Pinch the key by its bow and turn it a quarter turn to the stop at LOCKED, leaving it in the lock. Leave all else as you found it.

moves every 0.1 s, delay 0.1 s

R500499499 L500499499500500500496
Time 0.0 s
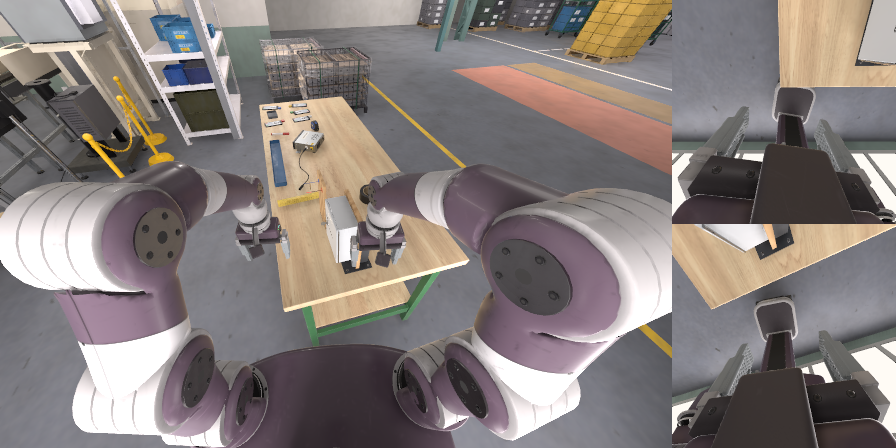C549 R524625330500600501600500507094e542534272 L454632339501600500600499507094e451537281

L499504506503501501500
L498511516508503503496
L497517525513505505500
L496520531516507505497
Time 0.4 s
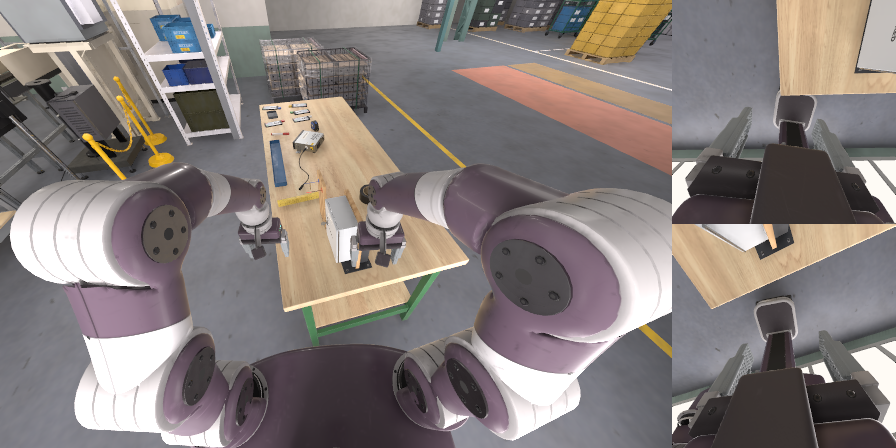C549 R524625330500600500600500507094e542534272 L453637346497599510600503503086e452539284

L497521534517508505500
L498521534517509504496
L500520533518510502500
L501519533518511500496
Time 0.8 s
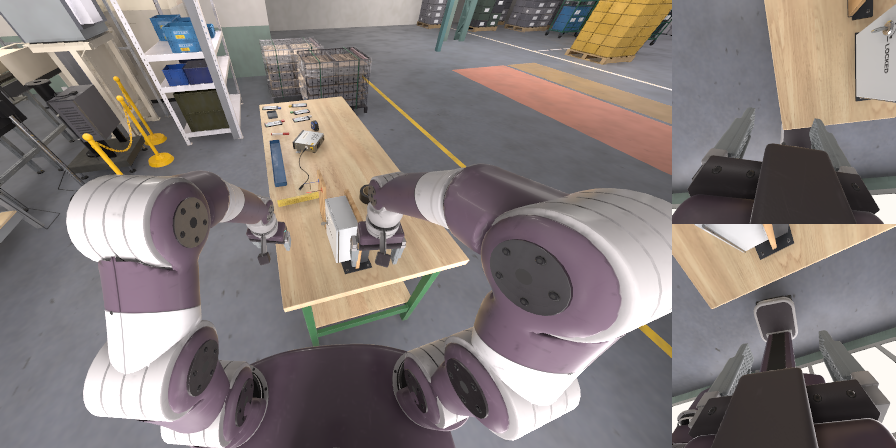C549 R524625330500600500600500507094e542534272 L452646360494594534599509492079e452543291

L503517529516511498500
Re500501500 L501513525514508497500e495505526
Re500502500 L501511521512507496500e494503527
L504512520511508494496
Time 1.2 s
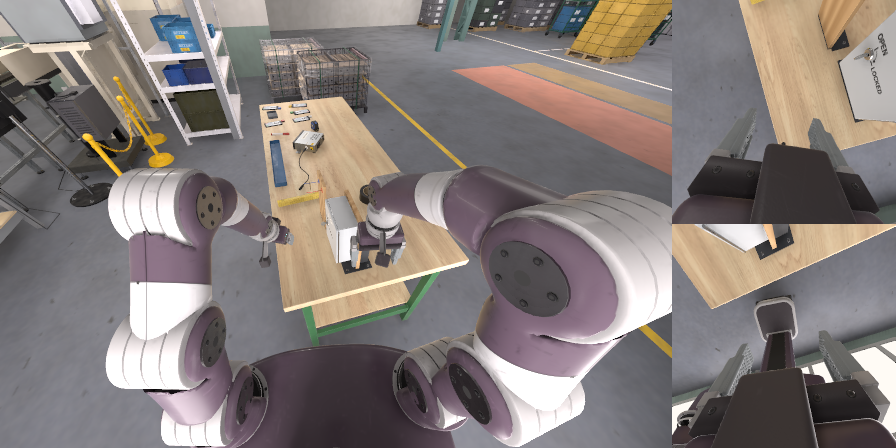C549 R524626330500600500600500507094e542535272 L453654372503585552598508481075e451547302

L506513522513509492500
L507512523514510489496
L507511522513510488500
L508510520512510487496
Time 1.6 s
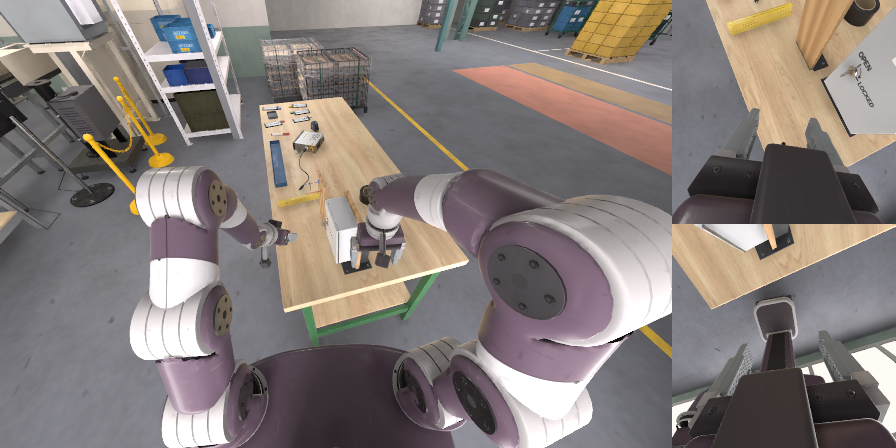C549 R524626330500600500600500507094e542535272 L455660382522573564595499468067e445556312

L508509517511510486500
L509507515511511485497
L509505514511511485500
L509505513510511486496
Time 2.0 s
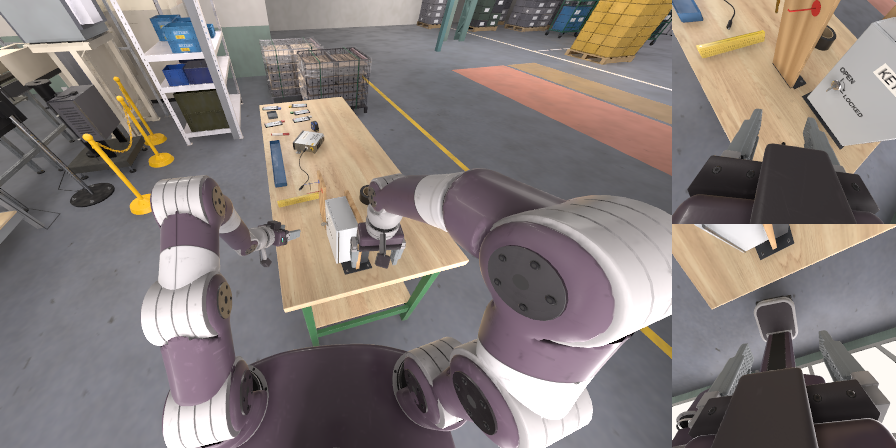C549 R524626329500600500600500507094e542535271 L459663388543559569588488455060e439565319

L509504511510511486500
L510503510510512487496
L510502508510512487500
L510501507510513488500
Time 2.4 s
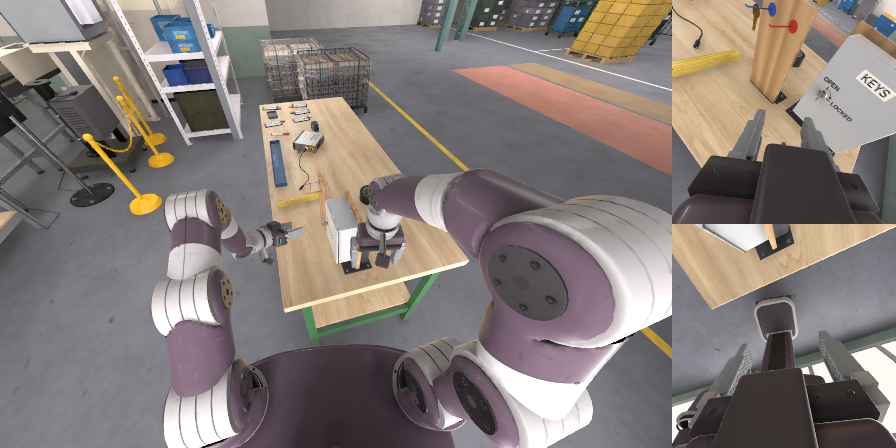C549 R525626329500600500600500507094e543535271 L463665394564539566576480439052e433578326

L510501505510514489500
L510500505510514490500
L509499504510514491500
L510500502511515492500
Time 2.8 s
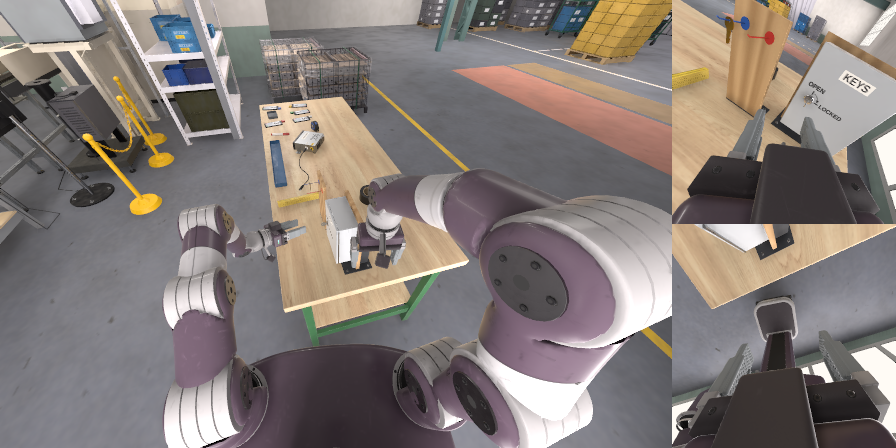C549 R525626329500600500600500507094e543535271 L467666396581519556559479422052e429593331

L510500501511515494500
L510499501511514496500
L511499500512514497500
L510499499512513498500
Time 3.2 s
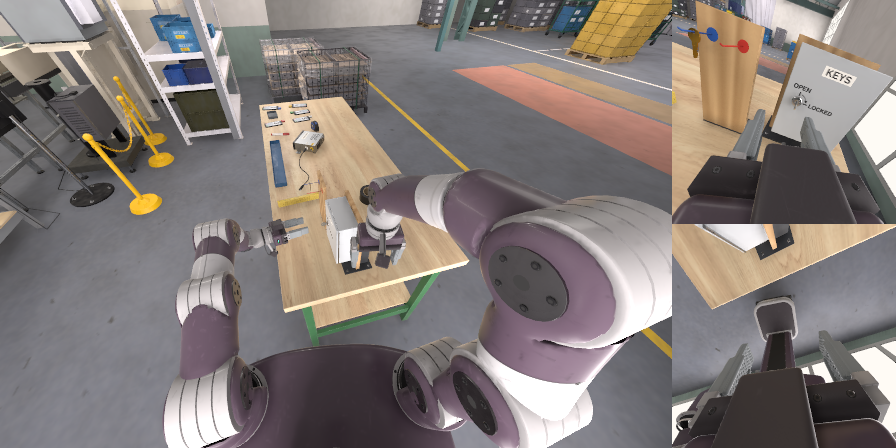C549 R525626329500600500600500507094e543535271 L472666397593504535536491407052e429611334

L508499499509510499500
L505499499506506500500
L503499499
hold
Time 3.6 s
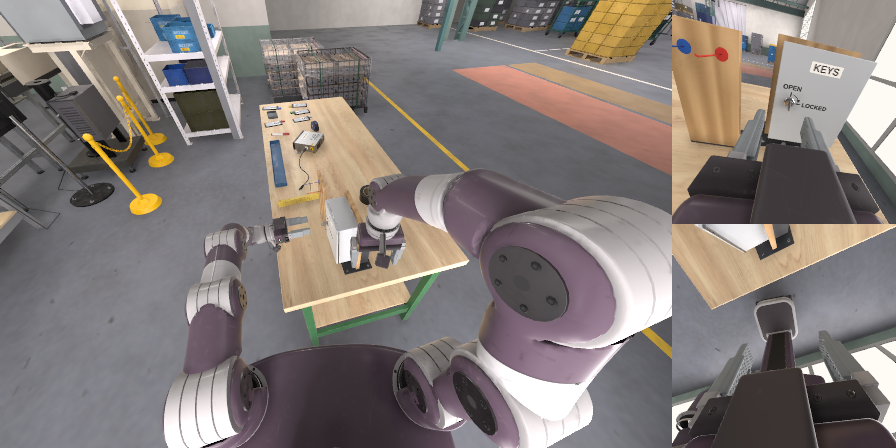C549 R525626329500600500600500507094e543535271 L474666397597500525525500403052e430618334

hold
hold
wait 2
L500498499
hold
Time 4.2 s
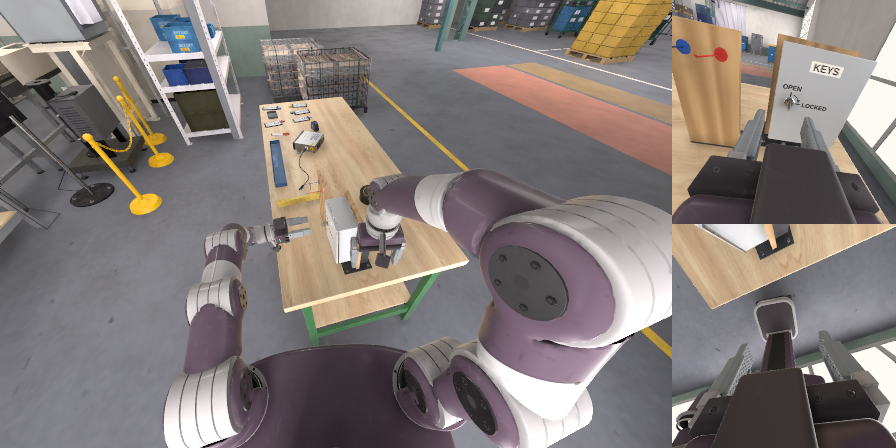C549 R525626329500600500600500507094e543535271 L474666397597500526526500403052e430618334

L501498498
hold
hold
L511500499500499500490
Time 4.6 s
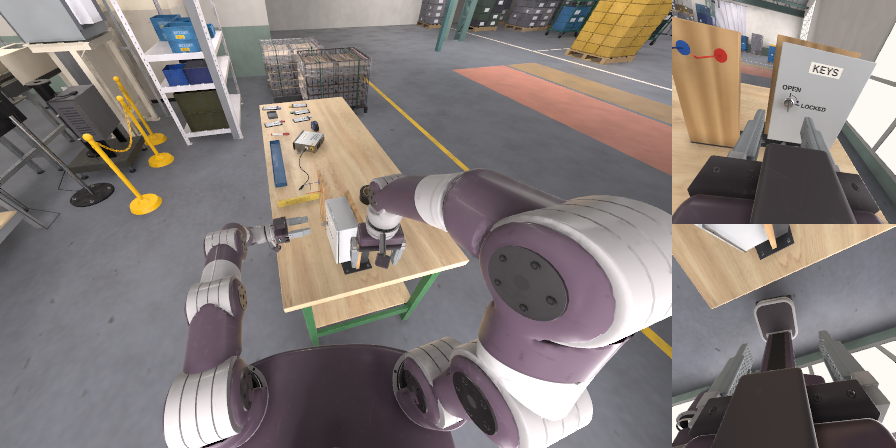C549 R525626329500600500600500507094e543535271 L474665397597500526526500403052e430617334

L522500499500499499478
L530500500500499499500
L532499502501499500491
L525499503
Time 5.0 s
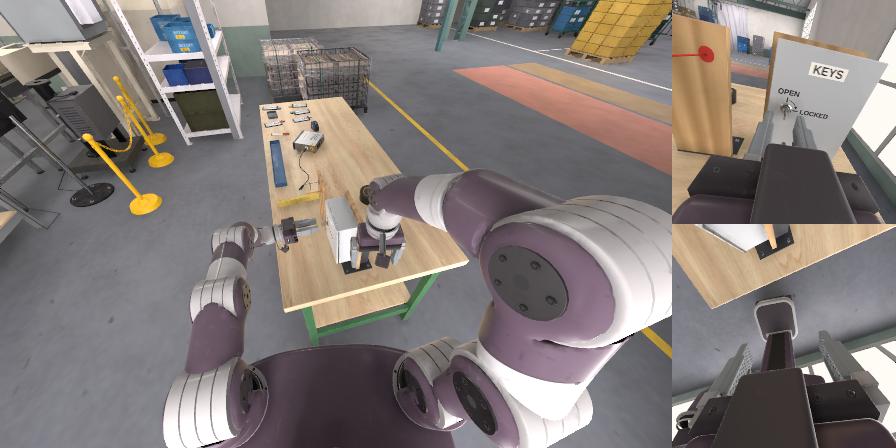C549 R524626329500600500600500507094e542535271 L486666398596499527527500404020e437616336

L517500503500499500495
L510500502
L506499500
hold
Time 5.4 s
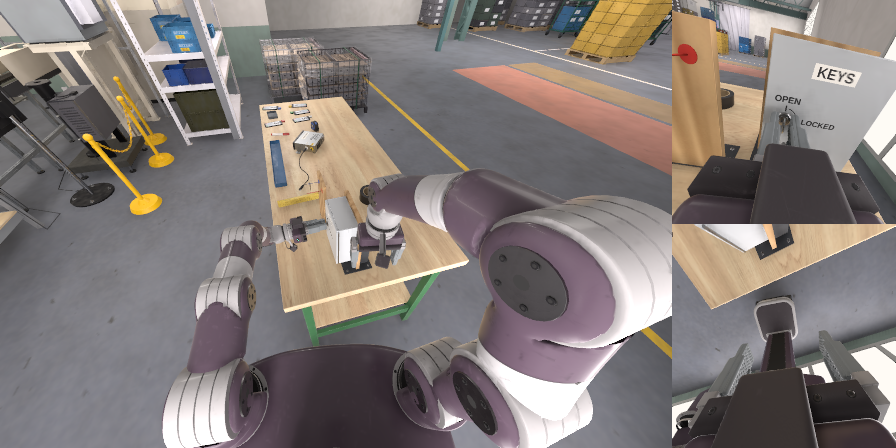C549 R524626329500600500600500507094e542535271 L491666399596499528528500404015e440616336

hold
hold
L500499499500500500484
hold
hold
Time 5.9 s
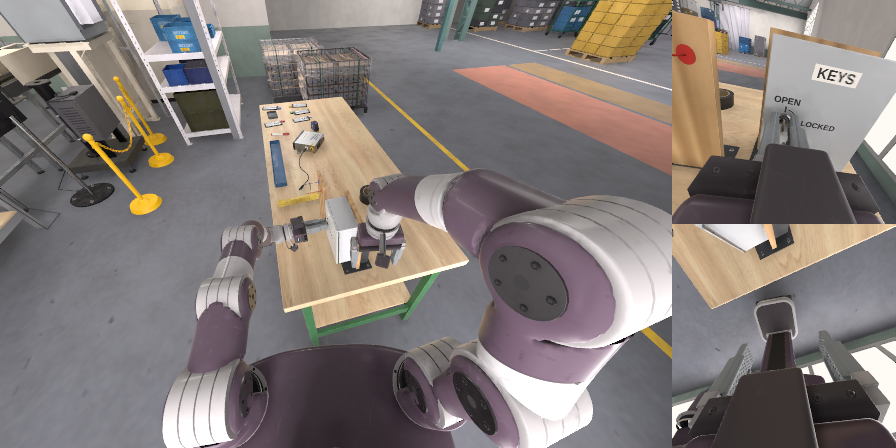C549 R524626329500600500600500507094e542535271 L491666399596499528528500404002e440616336

hold
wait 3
L501499499508500503500
L501499499517500505500
L501499499530500509500
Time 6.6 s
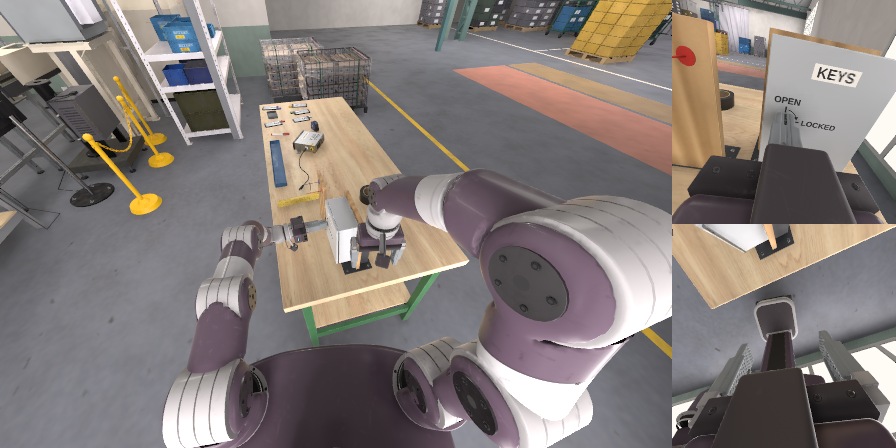C549 R525626329500600500600500507094e543535271 L491666399596500528528508404002e440616336

L501499499541500512500
L501499499548500514500
L501499500550499515500
L501499500550499514500
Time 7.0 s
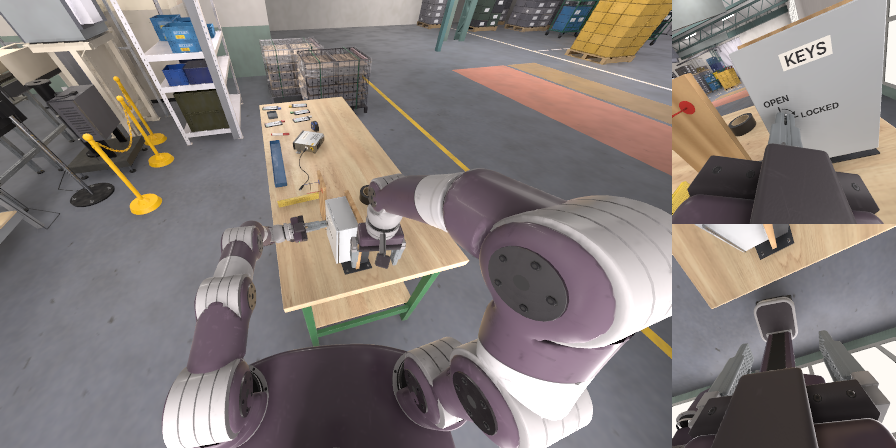C549 R525626329500600500600500507094e543535271 L491666399596499527523559422002e440616336

L501499500548500514500
L501499500540499512500
L501498500532499509500
L501498500523499507500
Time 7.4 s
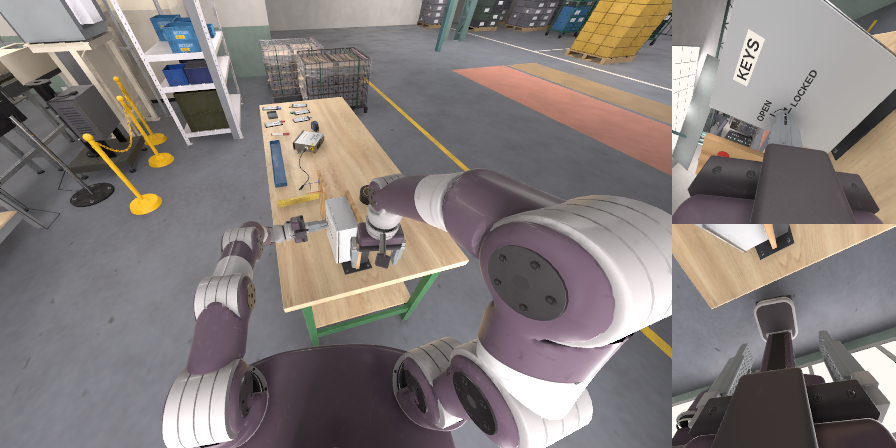C549 R525626329500600500600500507094e543535271 L491666399596500528505598483002e441617335

L501498500516499505500
L501498500511500503500
L501498500508500502500
hold
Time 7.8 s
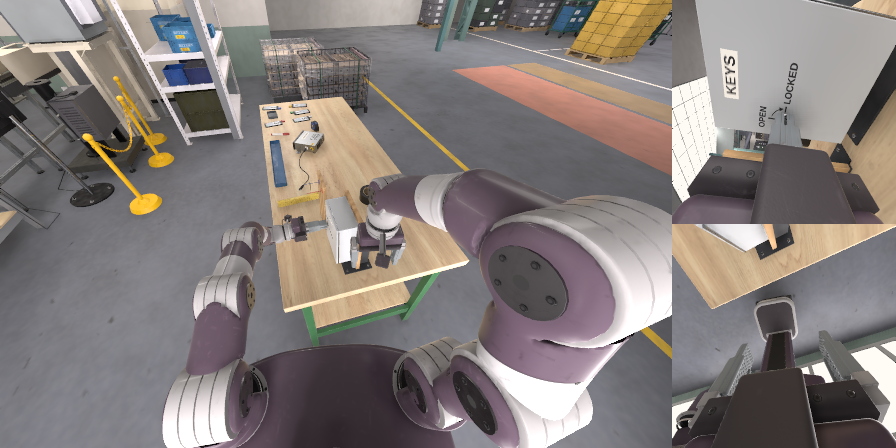C549 R525626329500600500600500507094e543535271 L491666399596500527499600504002e441617335

L501498500502499500500
hold
hold
L501498500500499500536
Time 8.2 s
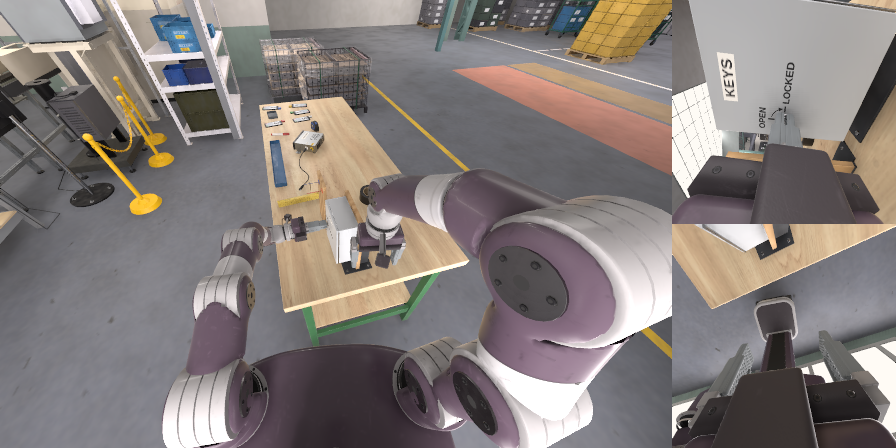C549 R525626329500600500600500507094e543535271 L491666399596500527498600508002e441617335

hold
hold
hold
L498499499500500500523
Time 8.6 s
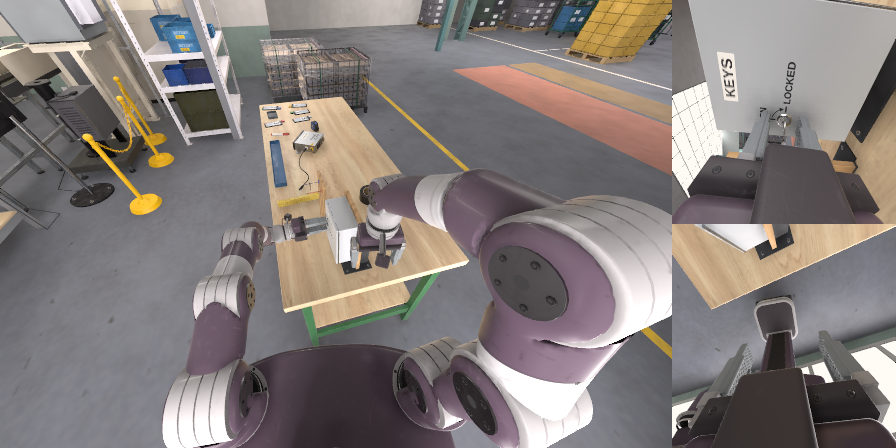C549 R524626329500600500600500507094e542535271 L491666399596500528498600508038e440616335

L488499496
L476499491500500500524
L464499487
L456498485500500500509
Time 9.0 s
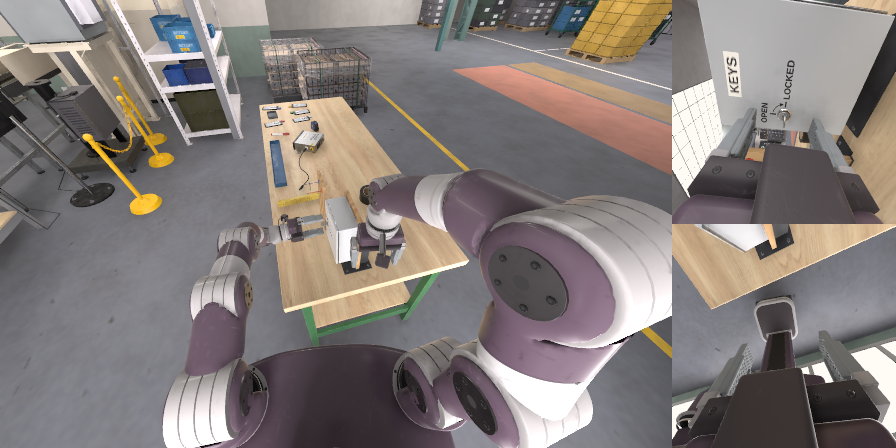C549 R524626329500600500600500507094e542535271 L486666397596500528498600508085e437616334

L457498486
L465499488
L481499493
L494499497
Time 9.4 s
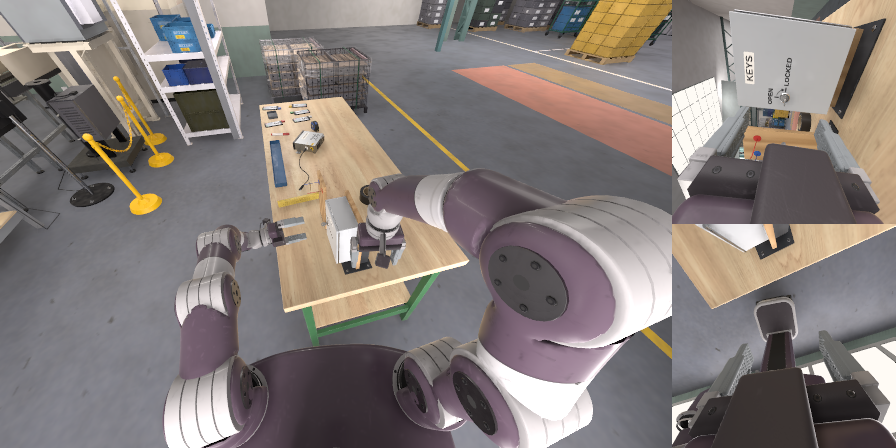C549 R525626329500600500600500507094e543535271 L468666392596500529498600508094e426615332

hold
hold
hold
hold
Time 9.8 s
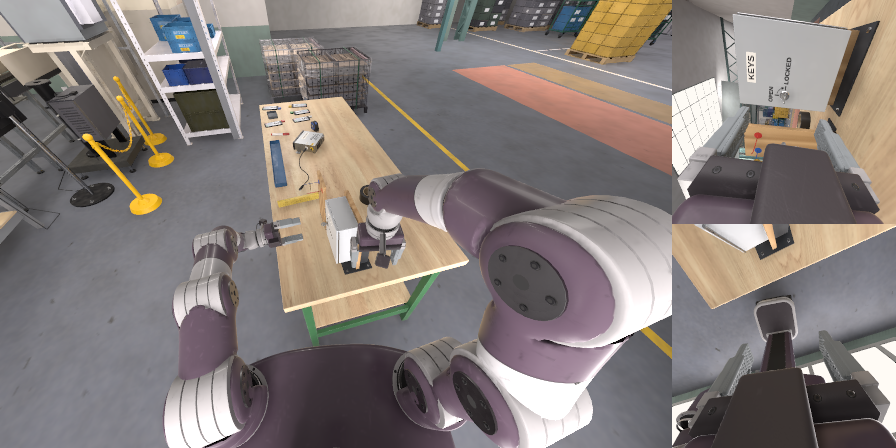C549 R524626329500600500600500507094e542535271 L467666392596500528498600508094e425615331

hold
hold
hold
hold
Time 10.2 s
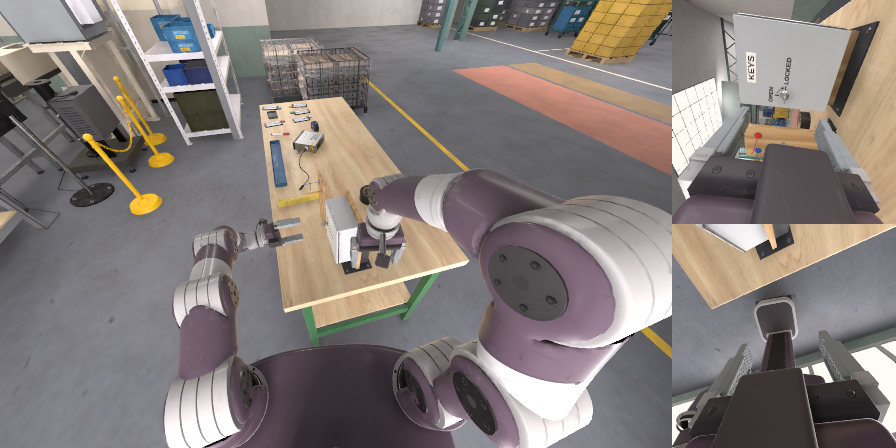C549 R525626329500600500600500507094e543535271 L467666392596500528498600508094e425615331

hold
hold
hold
hold
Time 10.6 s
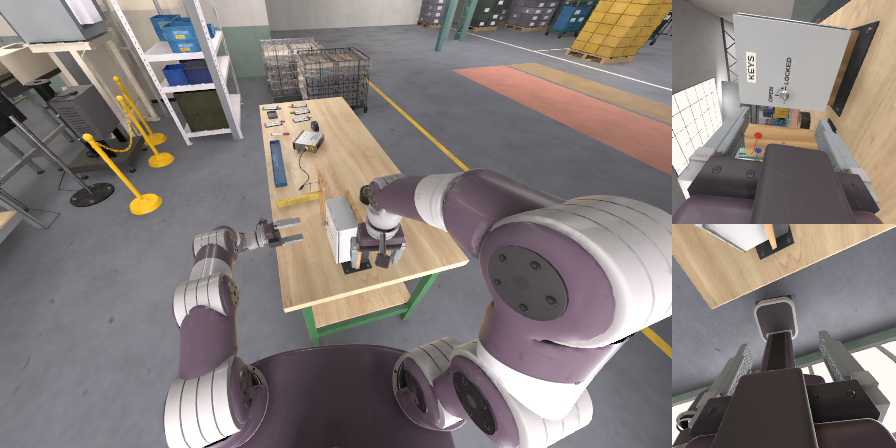C549 R525626329500600500600500507094e543535271 L467666392596500528498600508094e425615331

done
